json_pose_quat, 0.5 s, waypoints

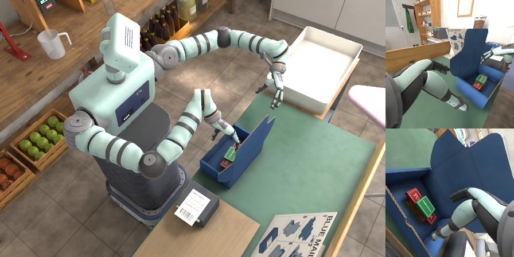R 496 92 136, 8 -22 -97, 99 16 5, 81, tips 12 -11 103, 18 89 104, 4 90 105. L 525 335 175, -25 -70 -67, -92 39 -7, 81, tips 13 10 103, 18 -89 104, 4 -89 105. Base. Camera 842 -472 1175, -38 43 -82, 80 60 -6
{"right": {"position": [0.496, 0.092, 0.136], "rotation": [0.104, 0.646, 0.754, -0.059], "gripper": 0.081, "thumb": [0.012, -0.011, 0.103], "index": [0.018, 0.089, 0.104], "middle": [0.004, 0.090, 0.105]}, "left": {"position": [0.525, 0.335, 0.175], "rotation": [0.320, 0.491, -0.770, 0.250], "gripper": 0.081, "thumb": [0.013, 0.010, 0.103], "index": [0.018, -0.089, 0.104], "middle": [0.004, -0.089, 0.105]}, "base": [0.000, 0.000, 0.000]}

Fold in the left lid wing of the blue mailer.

{"right": {"position": [0.488, 0.088, 0.130], "rotation": [0.085, 0.504, 0.858, -0.049], "middle": [0.004, 0.089, 0.106]}, "left": {"position": [0.571, 0.300, 0.154], "rotation": [0.389, 0.512, -0.708, 0.291], "thumb": [0.013, 0.010, 0.104], "middle": [0.004, -0.090, 0.105]}}
